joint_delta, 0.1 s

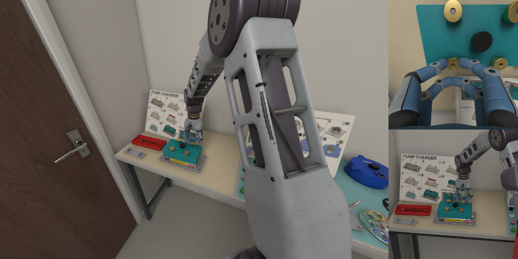R joints 1 31 102 0 47 -52, 837 -14 97, 1 0 -100, 63 78 0, 17, tips 18 -16 145, 18 17 146, -18 3 141, -18 -6 141. Torso joints 410. Base. Head -18 33. Camera 297 162 541, 80 -26 -54, -31 -95 0

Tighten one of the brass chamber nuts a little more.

R501499500500501549485t501538475i500449460m500464470r500537470 B500500500 E501500
